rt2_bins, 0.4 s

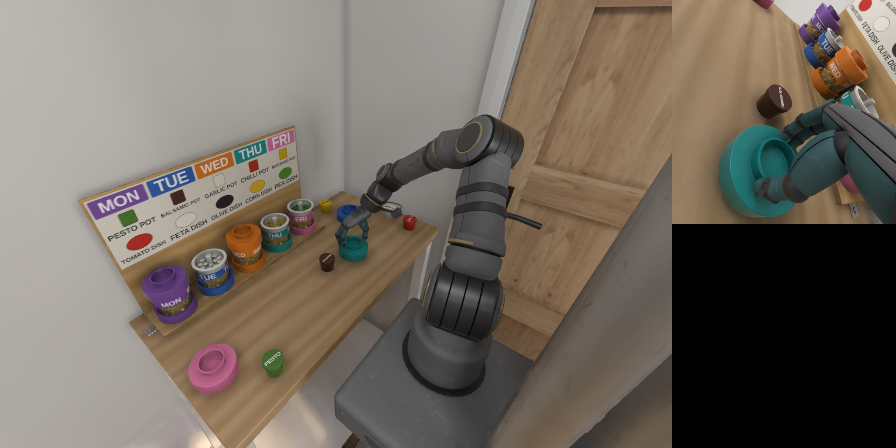R 413 -193 925, 0 0 -100, 57 82 0, 43, tips 13 11 104, 18 66 105, 3 67 105. Base. Camera 2 372 1486, 53 -62 -58, -77 -64 -2

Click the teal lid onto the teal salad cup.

0 166 158 173 128 128 128 169 128 129 128 128 127 128 128 127 128 128 128 128
